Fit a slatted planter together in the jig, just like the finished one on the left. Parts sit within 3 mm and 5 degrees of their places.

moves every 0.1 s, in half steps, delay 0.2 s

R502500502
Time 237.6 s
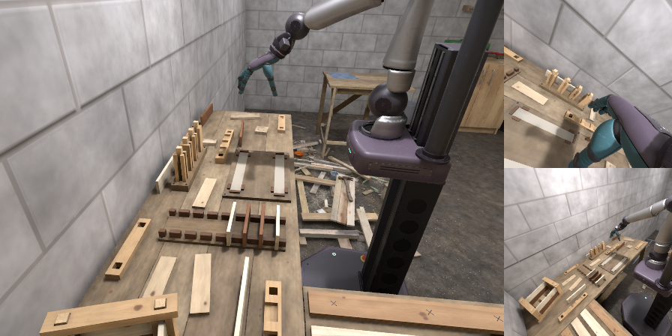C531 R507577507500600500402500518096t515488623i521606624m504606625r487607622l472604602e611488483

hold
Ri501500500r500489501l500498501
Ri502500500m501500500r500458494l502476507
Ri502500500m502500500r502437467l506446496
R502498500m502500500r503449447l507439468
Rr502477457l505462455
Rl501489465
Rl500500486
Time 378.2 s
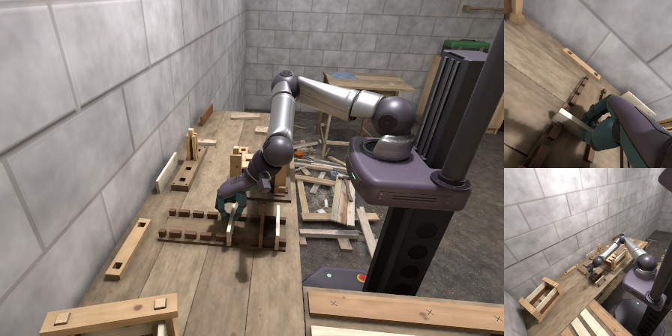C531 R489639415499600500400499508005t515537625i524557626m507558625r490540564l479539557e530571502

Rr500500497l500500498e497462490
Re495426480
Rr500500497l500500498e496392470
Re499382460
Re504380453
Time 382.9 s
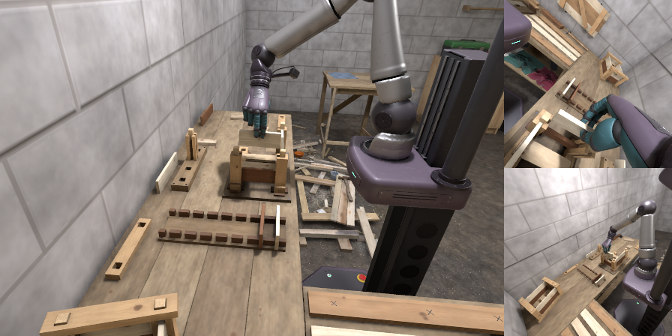C531 R509598467497600500489500401005t515537624i524557625m506558625r490543556l478542550e578495476

R510514501
R510516501
R508520499498500498500
R498524500499500490500
R490526501498500484500
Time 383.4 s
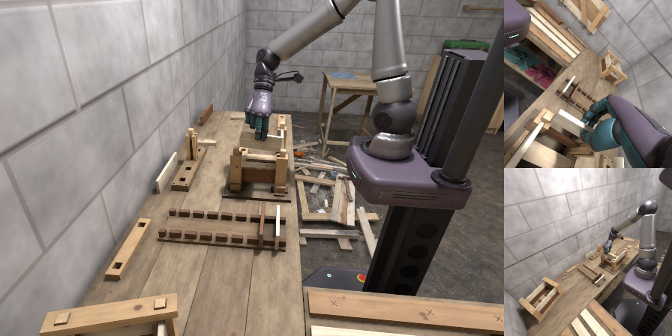C531 R510601467493600501487500401005t515537624i524557625m506558625r490543556l478542550e580494476

R488520502500500484500
hold
hold
hold
hold
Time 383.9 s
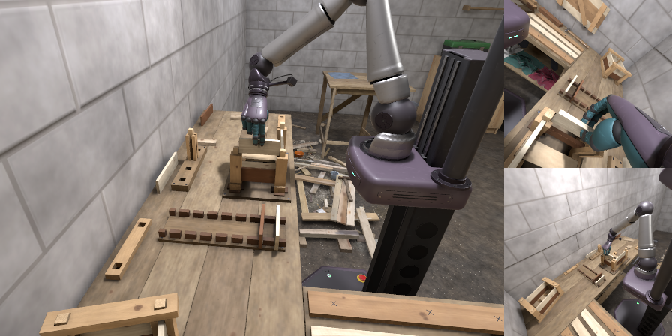C531 R508605467501600500487500401005t515537624i524557625m506558625r490543556l478542550e574497479

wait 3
R502502500
R502504500498500500500
R502508500
R504510501
hold
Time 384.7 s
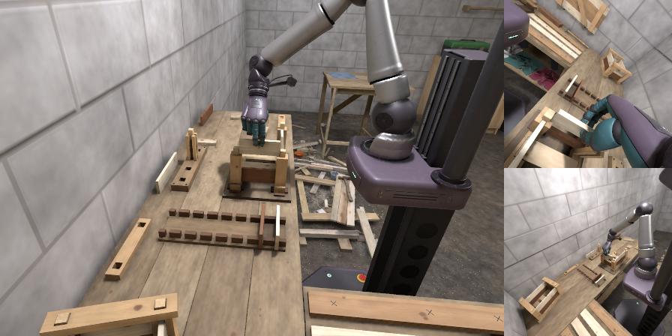C531 R508605467501600500487500401005t515537624i524557625m506558625r490543556l478542550e574497480

R504506499
R502502500
hold
hold
R502498500
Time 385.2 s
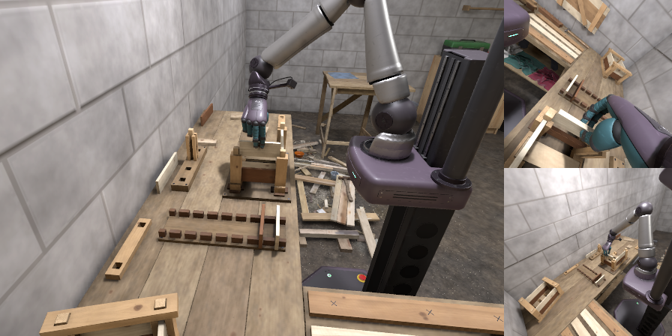C531 R509607467501600500487500401005t515537624i524557625m506558625r490543556l478542550e573498481

R502500500
R504516499
R504534499
R504552499
R502558500502498500500
R502552500
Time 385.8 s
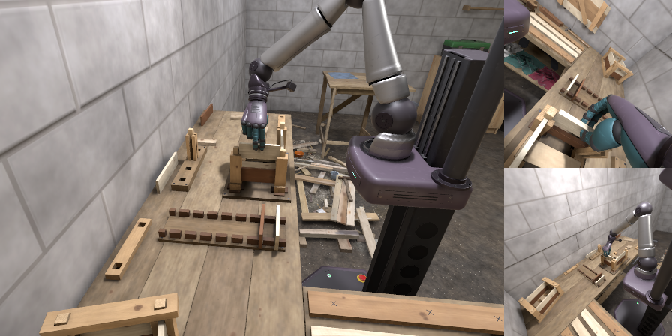C531 R509610467501600500487500401005t515537624i524557625m506558625r490543556l478542550e572499482

R502542500
hold
R502512500
hold
hold
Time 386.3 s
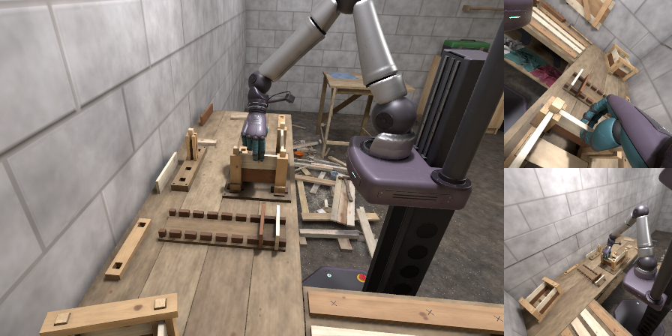C531 R509619467501600500488501401005t515537624i524557625m506558625r490543556l478542550e567503486

Rt501509497i498494498m500496498
R502498500t500503499i499498499m500499499
Rt500499500i500501500m500501500
R502496500t500497500i501503500m500503500
Rt500495500i501505500m500505500
Rt500494500i500506500m500506501r500500503l500498504
Rt500496500i499504500m500502501r500499504l500499503
Rt500499500r500498507l501498506
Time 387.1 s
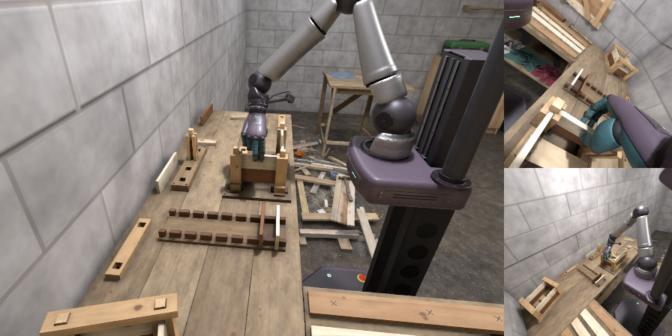C531 R509618467501600500488501401012t515533624i525560625m506561625r490543556l478542550e567503486

Rr500499504l501499503
Rr500501504
R502496500r500500502l500500502
R502476500r500500502
R496452501t500494500i500505500m500506500
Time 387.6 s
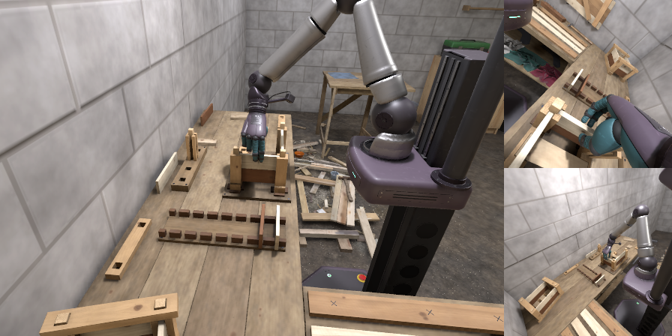C531 R509618467501600500488501401018t515530625i524564625m506563626r490541563l479539556e567503486

R473428494t500486500i500514500m500514500r500499501l501500502
R442418488r500499501
R402428479498496500500i500508500
R371446473r500500501
R357466469498494502500
